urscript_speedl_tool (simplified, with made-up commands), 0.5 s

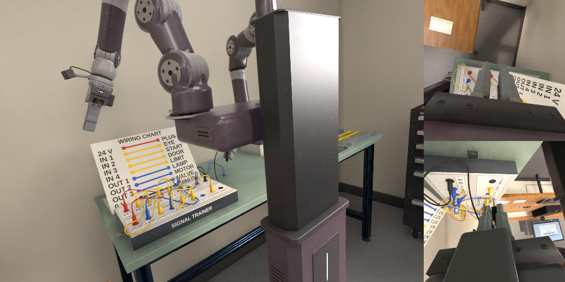R 36 267 888, -42 71 -57, 81 2 -58, 11. L -383 62 679, -35 90 -24, -58 0 82, 18. Base. Camera 1240, -3 22 98, 99 12 0

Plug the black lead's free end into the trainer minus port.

right: speedl(in_tool([-0.008, -0.003, 0.110, 0.00, -0.05, 0.00]), a=5)
right: rq_move(255)
left: speedl(in_tool([0.000, 0.000, 0.000, 0.00, 0.00, 0.00]), a=5)
left: rq_move(207)
set_base([0.000, 0.000, 0.000])
